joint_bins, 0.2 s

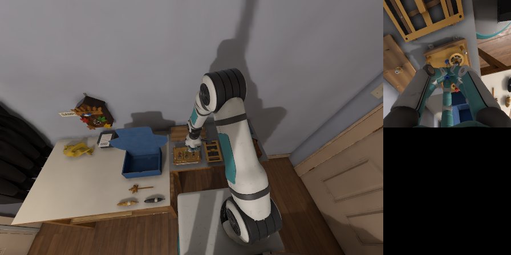R joints -14 42 116 2 20 -95, 509 112 981, 3 2 -100, -29 96 1, 6, tips 0 -11 145, 11 -4 146, 7 8 146, -6 8 146, -10 -3 145. Torso joints 889. Base. Camera 18 179 1829, 62 -7 -78, -11 -99 0

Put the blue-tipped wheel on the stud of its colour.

128 128 128 128 128 128 0 128 128 128 128 128 128 128 128 128 128 128 128 128 128 128 128 128 128 128
